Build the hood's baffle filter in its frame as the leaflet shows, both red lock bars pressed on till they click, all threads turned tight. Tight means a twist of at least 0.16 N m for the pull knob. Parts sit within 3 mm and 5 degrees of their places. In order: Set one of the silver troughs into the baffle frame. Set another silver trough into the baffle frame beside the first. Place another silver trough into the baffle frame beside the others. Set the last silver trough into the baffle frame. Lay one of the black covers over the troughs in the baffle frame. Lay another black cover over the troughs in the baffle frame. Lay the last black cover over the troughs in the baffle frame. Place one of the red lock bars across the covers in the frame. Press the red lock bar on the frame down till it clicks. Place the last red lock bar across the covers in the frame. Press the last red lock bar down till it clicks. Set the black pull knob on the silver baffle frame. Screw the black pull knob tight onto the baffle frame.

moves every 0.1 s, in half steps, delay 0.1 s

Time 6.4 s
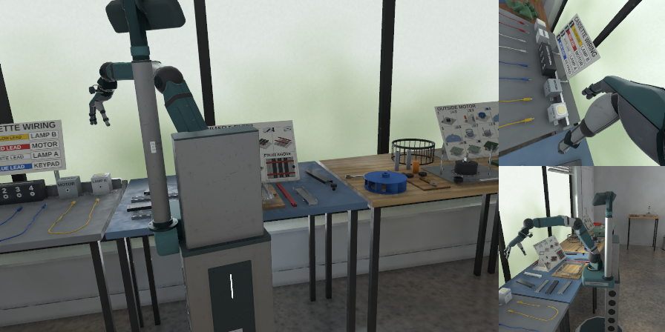C515 R338556649500600500423500563096t515488623i521606624m504606625e431513577

hold
Rm500498500
Ri498500500m500481499
Ri496500500m500456485
Ri495500500m501446462
Rm502460457
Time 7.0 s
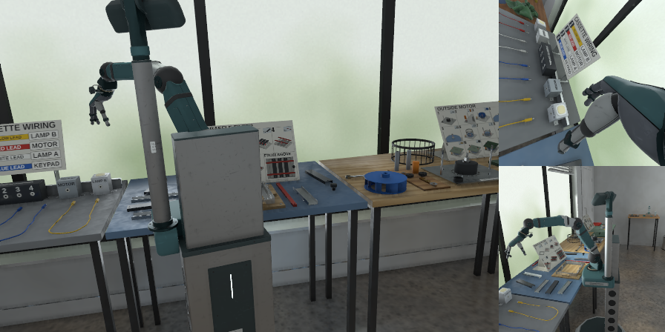C515 R338556649500600500423500563080t515488623i517606624m504560608e431513577

Ri498500500m502484470
Rm501496488
Rm500499494
Rm500500495
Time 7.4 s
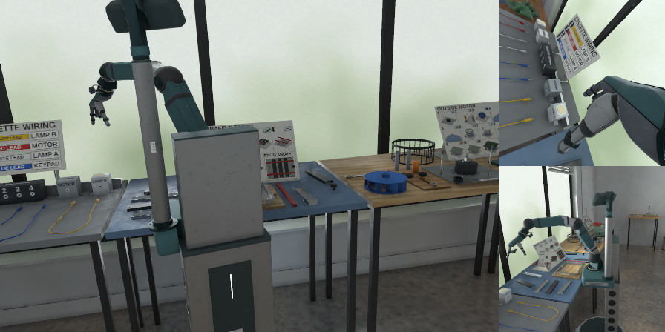C515 R338556649500600500423500563072t515488623i516605624m506544578e431513577

hold
hold
Re502490499
R500502500e502482499
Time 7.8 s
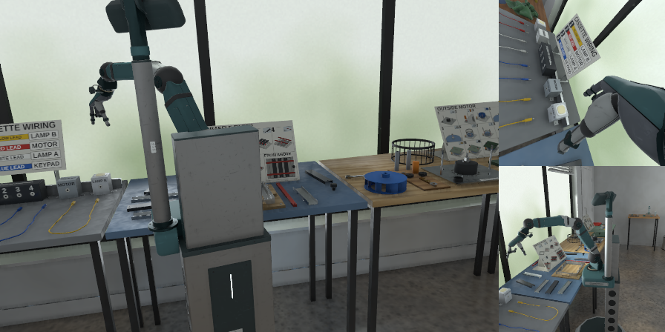C515 R338556649500600500423500563072t515488623i516606624m506544574e431513577

Re502476499
Re502474499
Re502470499
Re502466499
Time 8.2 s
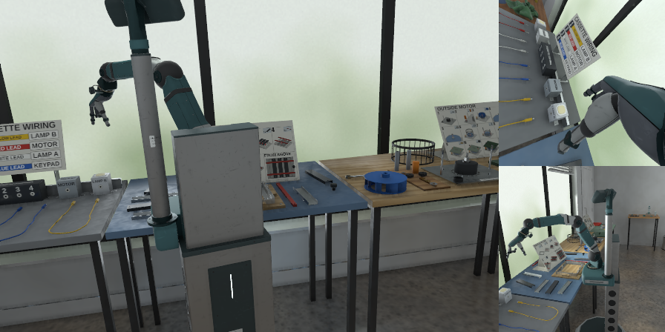C515 R338556649500600500423500563072t515488623i516606624m506544574e431509577

Re500462500
Re500460500
Re500458500
Re498458501
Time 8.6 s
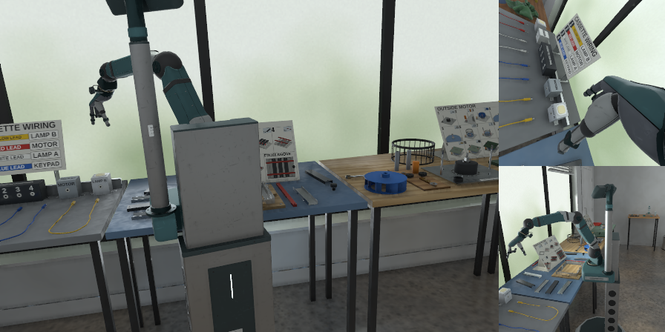C515 R338556649500600500423500563072t515488623i516606624m506544574e431502577

Re497458503
Re497458503
Re495458504
Re495458504
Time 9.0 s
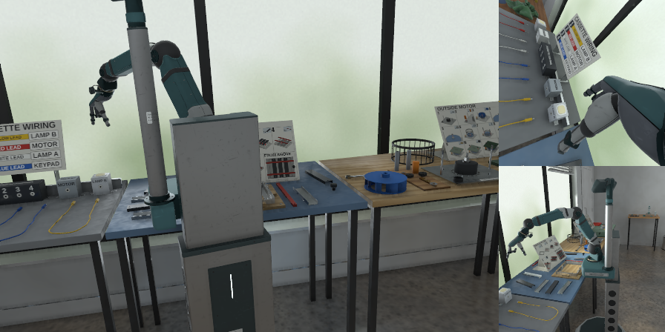C515 R338556649500600500423500563072t515488623i516606624m506544574e430491578

Re494460505
Re494460505
Re494460505
Re492460506
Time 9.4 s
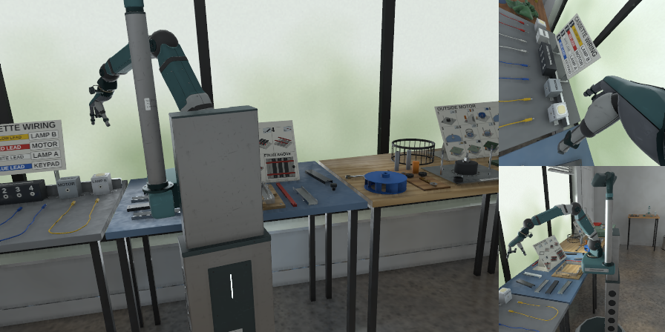C515 R338556649500600500423500563072t515488623i516606624m506544574e429483579

Re492462506
Re492466506
R500498500e494472505
Re494476505
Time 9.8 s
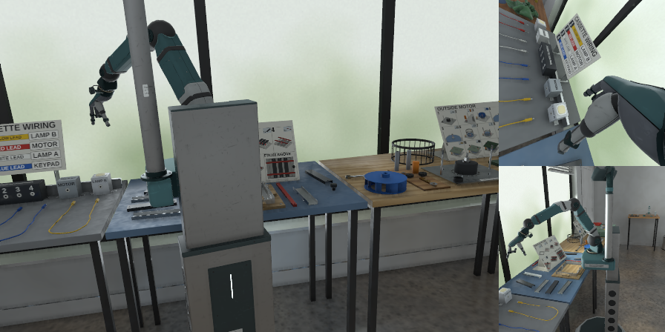C515 R338556649500600500423500563072t515488623i516606624m506544574e428476580

Re495480504
Re495484504
hold
Re498492501
